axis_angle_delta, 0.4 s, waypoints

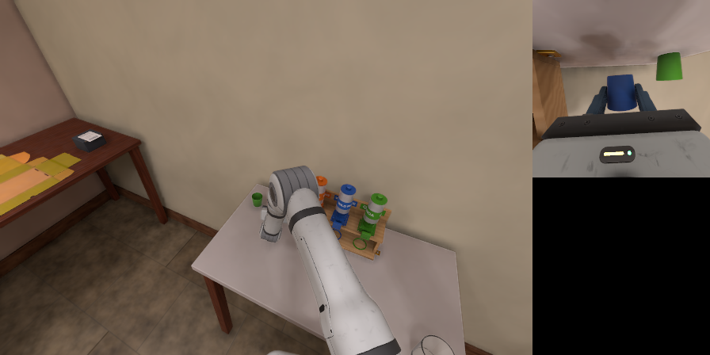R 748 256 66, 94 2 -35, -3 100 -1, 49. Base. Camera 7 166 856, 75 14 -65, 19 -98 0

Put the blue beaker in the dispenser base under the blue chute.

position: -12.9 -7.6 0.4; rotation: 0.01 0.01 -1.00 10.1; gripper: 4.7
base: 0.0 0.0 0.0
